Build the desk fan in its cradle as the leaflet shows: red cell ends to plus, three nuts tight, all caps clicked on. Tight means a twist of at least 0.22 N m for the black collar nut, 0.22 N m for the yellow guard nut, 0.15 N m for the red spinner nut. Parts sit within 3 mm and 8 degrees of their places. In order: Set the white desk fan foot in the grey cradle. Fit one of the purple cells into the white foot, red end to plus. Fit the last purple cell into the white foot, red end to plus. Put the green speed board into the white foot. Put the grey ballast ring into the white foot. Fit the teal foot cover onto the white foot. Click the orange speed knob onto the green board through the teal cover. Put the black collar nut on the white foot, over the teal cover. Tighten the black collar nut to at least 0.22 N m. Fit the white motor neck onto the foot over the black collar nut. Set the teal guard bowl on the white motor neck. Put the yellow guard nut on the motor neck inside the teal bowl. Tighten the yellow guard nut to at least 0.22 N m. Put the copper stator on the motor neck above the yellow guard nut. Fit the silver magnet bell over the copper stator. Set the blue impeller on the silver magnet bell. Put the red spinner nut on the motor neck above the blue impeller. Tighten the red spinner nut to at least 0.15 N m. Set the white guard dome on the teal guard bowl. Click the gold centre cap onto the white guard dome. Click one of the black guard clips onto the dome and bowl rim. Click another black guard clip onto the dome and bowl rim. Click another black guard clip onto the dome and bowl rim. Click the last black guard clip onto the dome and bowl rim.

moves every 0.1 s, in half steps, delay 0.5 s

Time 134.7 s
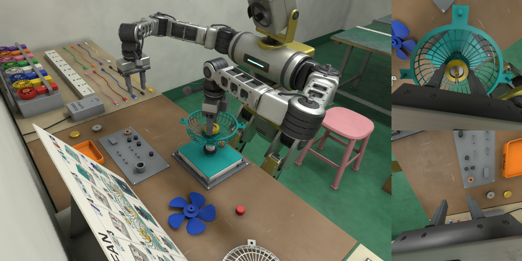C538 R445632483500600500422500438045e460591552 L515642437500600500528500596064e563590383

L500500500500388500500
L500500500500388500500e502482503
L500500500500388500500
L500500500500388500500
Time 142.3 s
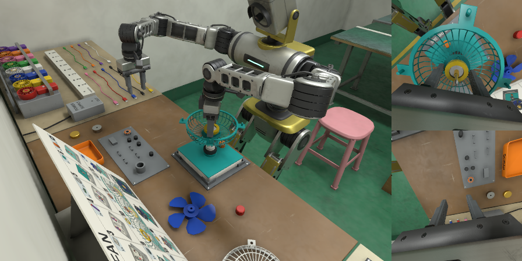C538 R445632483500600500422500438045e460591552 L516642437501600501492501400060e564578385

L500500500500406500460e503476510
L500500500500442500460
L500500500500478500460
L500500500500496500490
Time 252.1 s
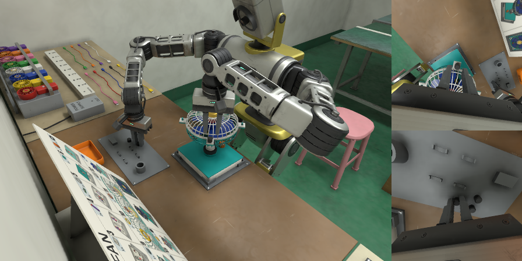C538 R447677456501600500407500537014e445608526 L513625412500600500401500512024e566587366

L500542500
L499536498
L500522500
L500508500
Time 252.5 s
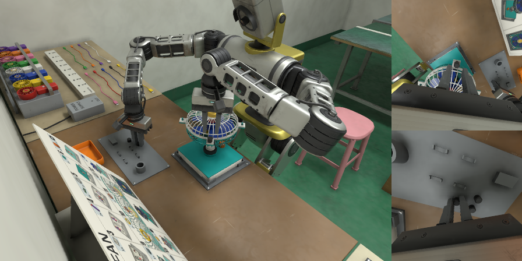C538 R447677456501600500407500537014e445608526 L513625412499600500401499512024e566587366

hold
L500500500500500500476
hold
hold
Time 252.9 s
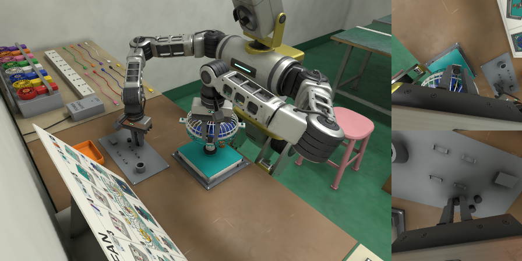C538 R447677456501600500407500537014e445608526 L513633412500600500401500512024e566591365

hold
hold
hold
L500490500
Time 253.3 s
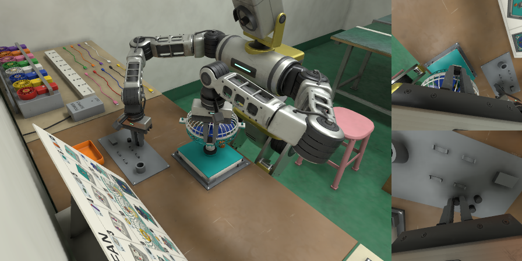C538 R447677456501600500407500537014e445608526 L513634412500600500401500512015e566592365

L500482500
L500486500
hold
hold
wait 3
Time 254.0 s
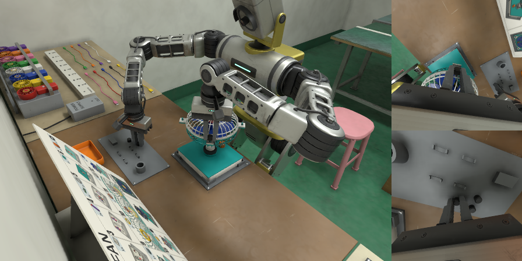C538 R447677456501600500407500537014e445608526 L513631412499600500401499512015e566591365

L498502501
L498506501e500498500
L500510500e503496500
L502510499
L500508500
L499506498
L500506500
L500506500
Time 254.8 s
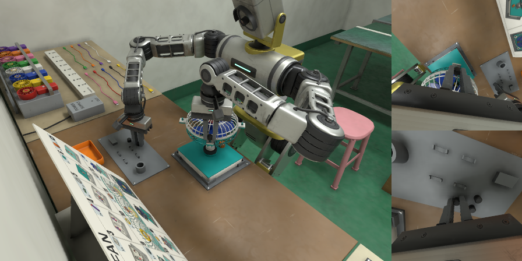C538 R447677456501600500407500537014e445607526 L512632412500600500401500512015e566590366

L500506500
L500506500
L500500500
hold
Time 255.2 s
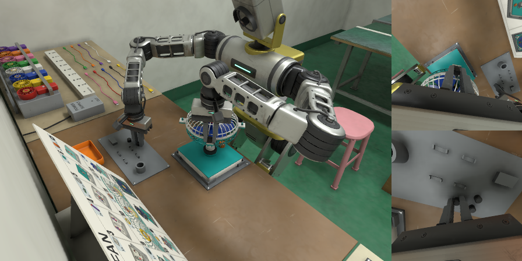C538 R447677456501600500407500537014e445608526 L513633412500600500401500512015e566590365

hold
hold
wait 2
L497500500500500500515
L497500500500500500509
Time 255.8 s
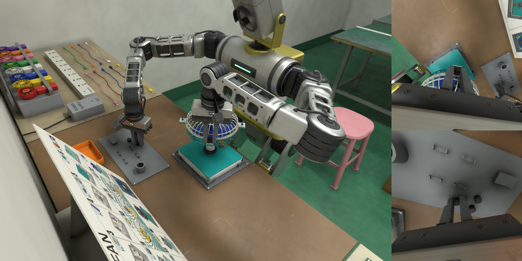C538 R447677456501600500407500537014e445608526 L513634412500600500401500512015e566591365

hold
hold
hold
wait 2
R504486499500494500500 L500486500
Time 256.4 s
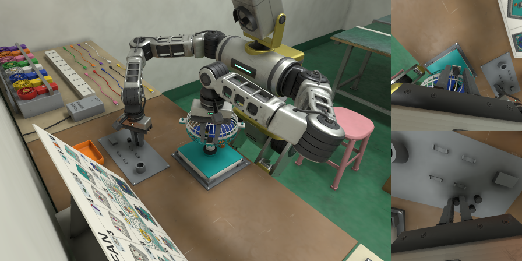C538 R447677456501600500407500537014e445608526 L512634412500600500401500512024e566591365

R512464496500486500500 L502468499
R531440488500460500500 L503462493
R554424479502430499500 L507470485
R572414471500408500500 L512486469
R580406468500398500500 L518500453
R581404469502394499500 L520510445
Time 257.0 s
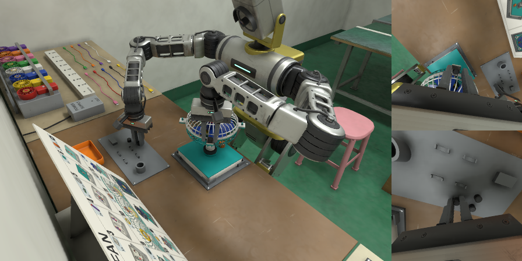C538 R447675456501600500406500534014e445607526 L512632412500600500401500512024e566590366

R581406469502394499500e508452443 L520512442
R571420472500408500500e510456449 L525516431
R555436478500428500500 L532520416
R542452483500446500500 L533522408
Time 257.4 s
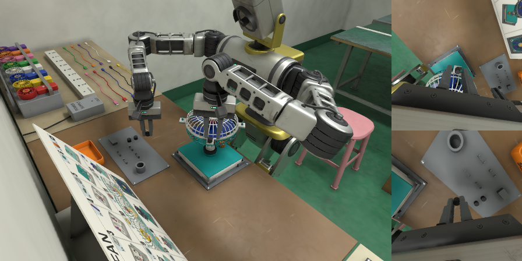C538 R459658451500600500402500481014e445601522 L514627408500600500401500512024e569588365

R532462487502456499500 L531522409
R531464488500458497500 L525522428499500498500
R534462486499456498500 L517524454
R532474487500460500500 L507518478
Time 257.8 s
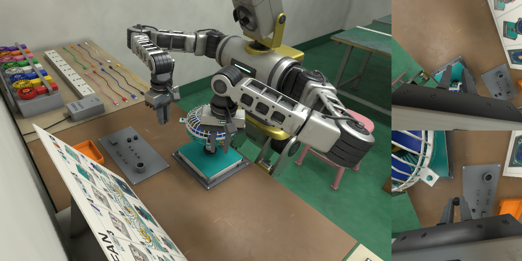C538 R474641445499600501434500425014e446592511 L519629396500600500401500512024e580592363

R525494490500468500500
R514504495500480500500
R506504498
hold
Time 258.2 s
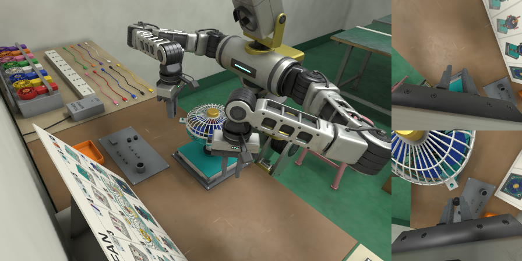C538 R483631442500600501469501405014e448588505 L526635377500600500401500512024e593596362

hold
L500500500
R503502500
R506504501
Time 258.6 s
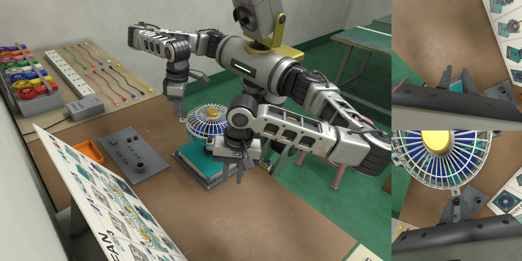C538 R487629440499600501489500401014e450587500 L526636375500600500401500512024e595597362

R509504499
R509504499
R509506499
R509506499
R506506498
R503508500
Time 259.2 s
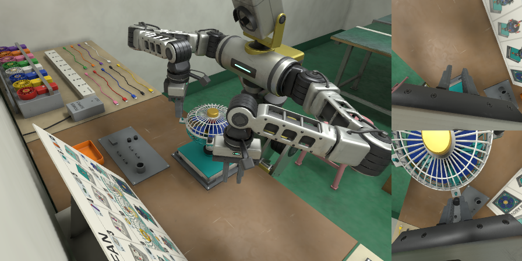C538 R488630440499600500489500401014e450587500 L526636375500600500401500512024e595597362

R500510500
R500510500
R500508500
R500506500
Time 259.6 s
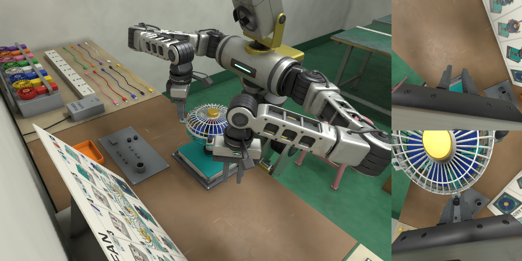C538 R490631440499600501489500401014e450587499 L526636375500600500401500512024e595597362

R500506500
R500506500
R500506500
R498506501
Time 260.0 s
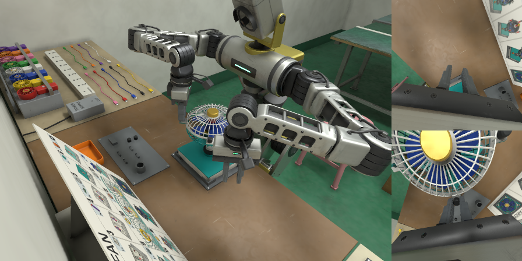C538 R490633440499600501489500401014e450588498 L526636375500600500401500512024e595597362

R500500500
hold
hold
hold
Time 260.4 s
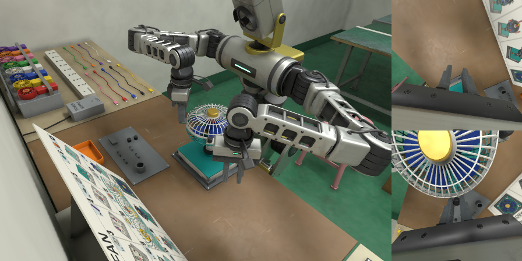C538 R490634440499600500489500401014e450589498 L526636375500600500401500512024e595597362

hold
hold
R498500501500500500514
R498500501500500500509
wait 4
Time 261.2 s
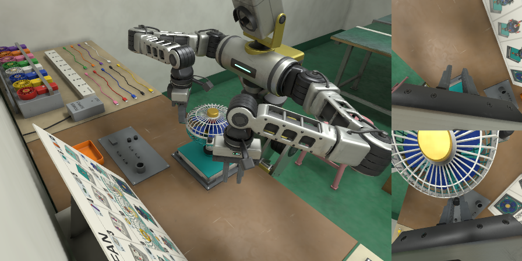C538 R490634440499600500489500401014e450589498 L526636375500600500401500512024e595597362

R500496500
R500480500
R498464501500498500500
R492464506500496500500
R480478509500494500500
R464498518499488498500
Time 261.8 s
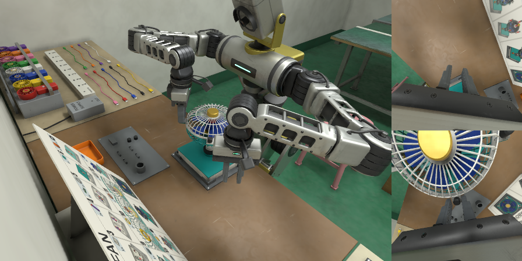C538 R490634440499600500489500401023e450589499 L526636375500600500401500512024e595597362

R451518525500486500508
R449530529500484500500
R452538526500484500500
R446548528500484500500
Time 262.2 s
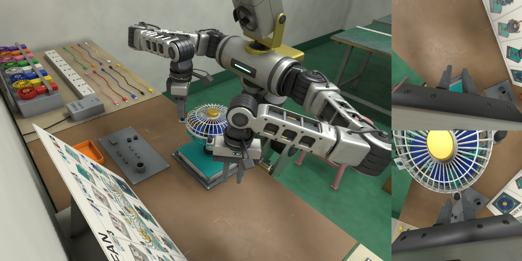C538 R489628440499600500490500401023e450586499 L526636375500600500401500512024e595597362

R435558533500480500500
R424570539500476500500
R416578544500474500500
R415582546500474500500
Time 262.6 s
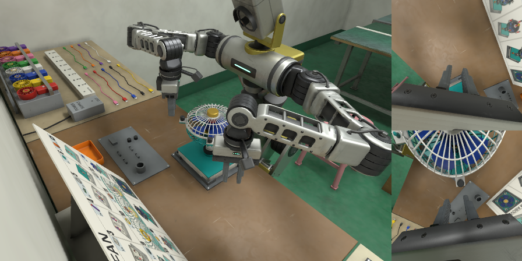C538 R480630445500600500500500400031e447589507 L526636375500600500401500512024e595597362

R415580546500474500500
R420576542500474500500
R431568537498478501500e507516537
R452554526500484503500
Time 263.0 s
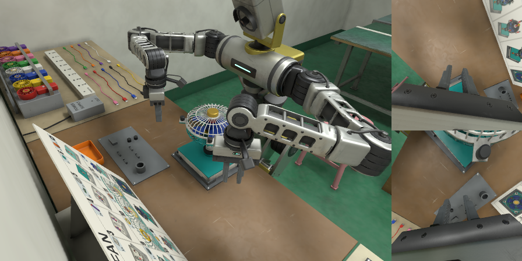C538 R469640451500600500512500401031e445597520 L526636375500600500401500512024e595597362

R472538515500490503500
R487522506500496500500
hold
hold
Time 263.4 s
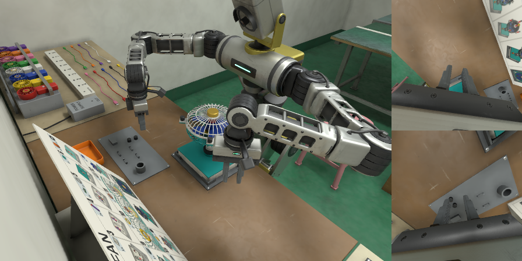C538 R449660461501600500533500406031e445605533 L526636375500600500401500512024e595597362

hold
hold
R500516497
R500532497
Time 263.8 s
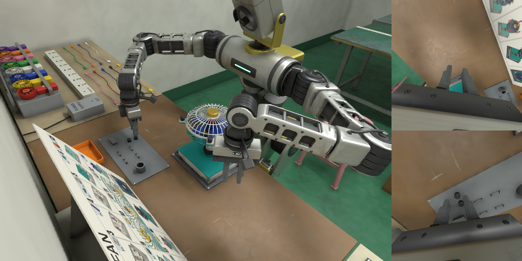C538 R442669465500600500541500409031e446607537 L526636375500600500401500512024e595597362

R500540500
R500534500
R500522500
hold
hold
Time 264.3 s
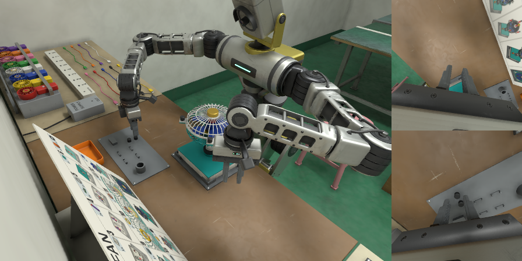C538 R442670465500600500541500409031e446608537 L526636375500600500401500512024e595597362

R500498500500500500468
hold
hold
hold
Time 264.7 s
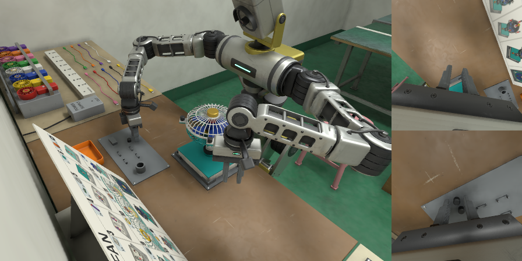C538 R442677465500600500541500409031e446611536 L526636375500600500401500512024e595597362

hold
hold
R504478499
R512454496500502500500
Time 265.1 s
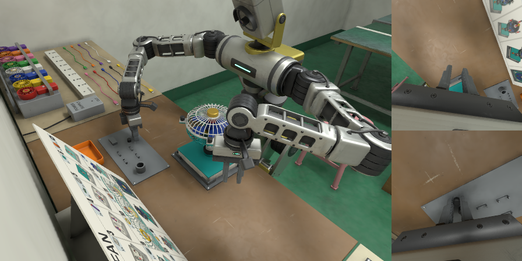C538 R442677465500600500541500409015e446611536 L526636375500600500401500512024e595597362

R534432489500506500500
R558424481500510500500
R578416475500512500500
R588414472502512499500
R591412473502514499500
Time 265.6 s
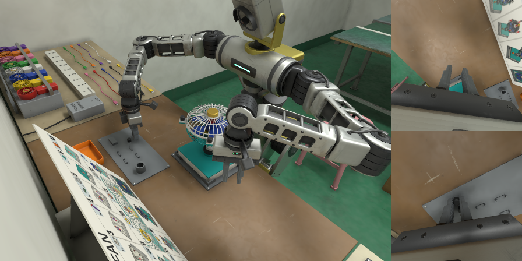C538 R442673465500600500540499409015e446610536 L526636375500600500401500512024e595597362

R591412473502514499500e497456443
R590412471500514500500e501448436
R591414470500514500500e506446429
R591416470499514498500
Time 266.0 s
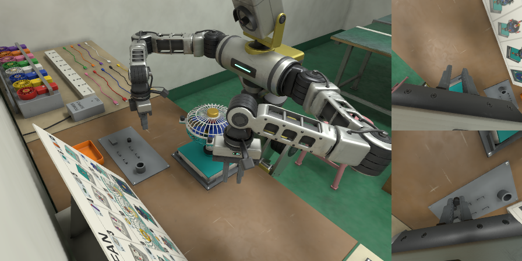C538 R455657460500600499533499406015e445605533 L526636375500600500401500512024e595597362

R594422470500516497500
R598430470502516499500
R602442467500516500500
R609462464499518498500
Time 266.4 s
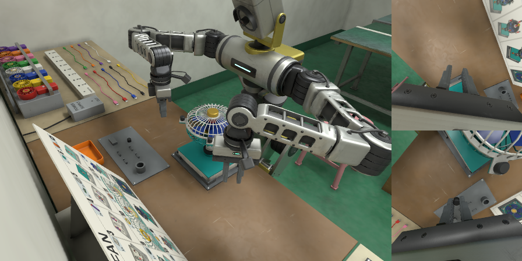C538 R475638455499600500524500403015e445596521 L526636375500600500401500512024e595597362

R616480462499518498500
R620496462500518500500e564460411
R620508462500518500500e572466415
R612522465499518498500
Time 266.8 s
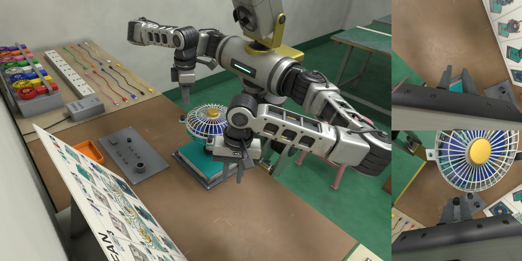C538 R495622448499600500513500401015e449584504 L526636375500600500401500512024e595597362

R599530467499516498500
R567538477499512498500
R534540489
R509528496
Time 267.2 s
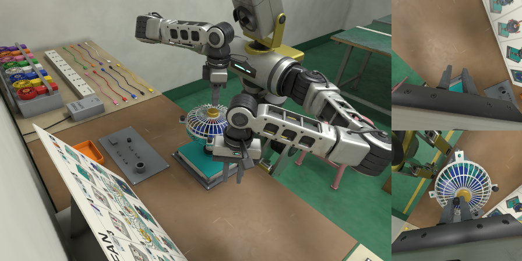C538 R520618441499600500499500400015e461574485 L526636375500600500401500512024e595597362

hold
hold
hold
R500502500
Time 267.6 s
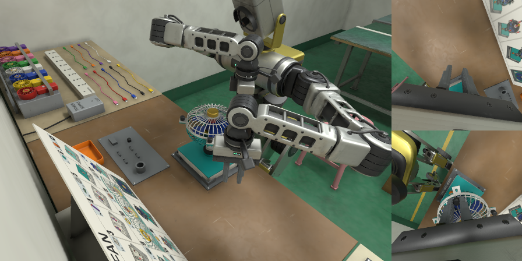C538 R538625435499600500489500401015e475572471 L526636375500600500401500512024e595597362

R502506499
R504510499
R504510499
R504510499
R502510499
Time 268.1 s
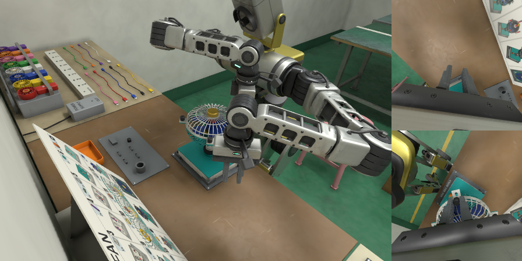C538 R539627435500600500489500401015e476574470 L526636375500600500401500512024e595597362

R502510499
R502510499
R500510500
R500510500
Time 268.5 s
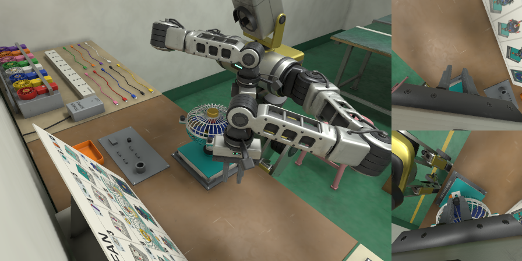C538 R539629435500600500489500401015e476574469 L526636375500600500401500512024e595597362

R500508500
R500506500
R500506500
R500506500
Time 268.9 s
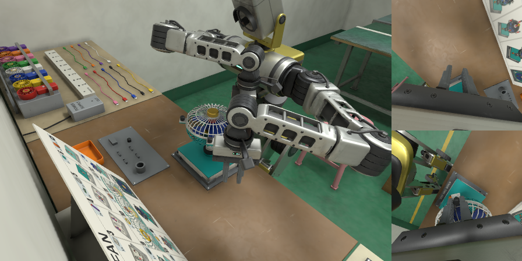C538 R540632434500600500489500401015e476575468 L526636375500600500401500512024e595597362

R500506500
R500506500
R500500500
hold
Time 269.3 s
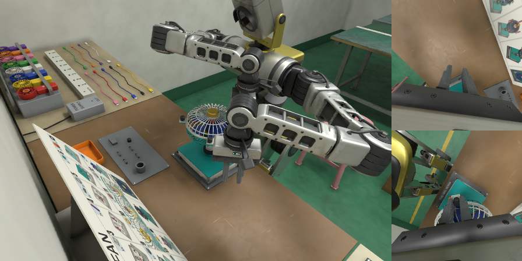C538 R540633434500600500489500401015e476576468 L526636375500600500401500512024e595597362

hold
hold
hold
hold
R500500500500500500514
R498500501500500500509
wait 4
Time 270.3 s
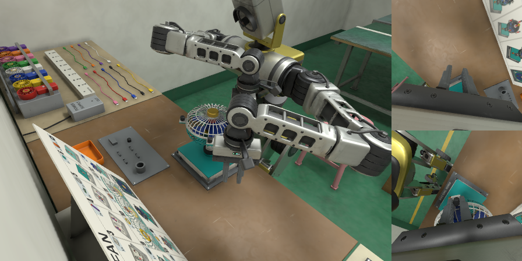C538 R540634434500600500489500401015e476576468 L526636375500600500401500512024e595597362

hold
R500484500
R500460500
R481444504500506500500
R452442512500514500500
R419452521500524500500
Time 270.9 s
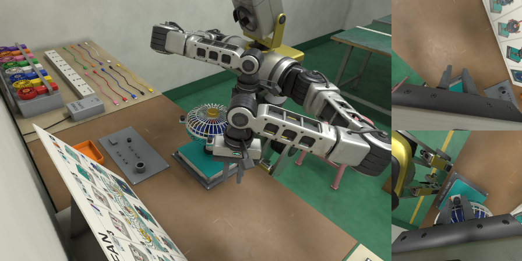C538 R540634435500600500489500401024e476576468 L526636375500600500401500512024e595597362

R393466529500532500508
R378484532500536500500
R377502533502536499500
R377520533503536500500
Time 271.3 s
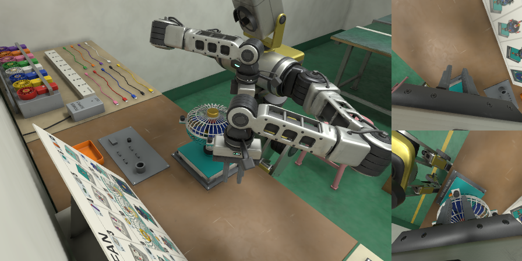C538 R537625435500600500486500401024e475573470 L526636375500600500401500512024e595597362

R378534532501534502500
R382548530501534502500
R386560529501534502500
R390570529500532500500e475542579
